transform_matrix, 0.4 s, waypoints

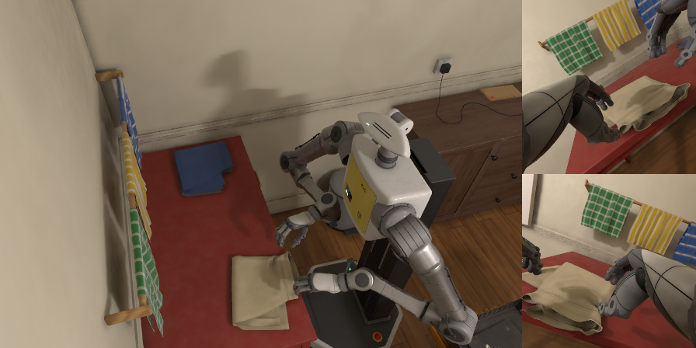R 356 -27 912, 47 33 -82, 87 -3 49, 46, tips 14 20 134, 25 82 135, 6 82 135, -11 82 131. L 337 152 874, 47 -20 -86, -86 14 -50, 48, tips 13 -19 134, 25 -83 136, 7 -83 136, -11 -84 131. Base. Camera 672 841 2328, -15 -66 -74, -97 22 0
right matrix: -0.140 0.869 0.475 0.356 0.943 -0.029 0.331 -0.027 0.302 0.494 -0.815 0.912; gripper: 0.046; thumb: 0.014 0.020 0.134; index: 0.025 0.082 0.135; middle: 0.006 0.082 0.135; ring: -0.011 0.082 0.131
left matrix: -0.218 -0.856 0.468 0.337 -0.970 0.138 -0.200 0.152 0.106 -0.497 -0.861 0.874; gripper: 0.048; thumb: 0.013 -0.019 0.134; index: 0.025 -0.083 0.136; middle: 0.007 -0.083 0.136; ring: -0.011 -0.084 0.131
base: 0.000 0.000 0.000

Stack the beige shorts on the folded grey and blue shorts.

right matrix: -0.127 0.876 0.465 0.366 0.947 -0.032 0.320 -0.027 0.295 0.481 -0.826 0.913; gripper: 0.049; thumb: 0.014 0.018 0.134; index: 0.025 0.084 0.135; middle: 0.006 0.084 0.135; ring: -0.011 0.084 0.131
left matrix: -0.217 -0.861 0.460 0.348 -0.971 0.141 -0.195 0.154 0.103 -0.489 -0.866 0.879; gripper: 0.051; thumb: 0.013 -0.017 0.134; index: 0.025 -0.084 0.136; middle: 0.007 -0.084 0.136; ring: -0.011 -0.085 0.131
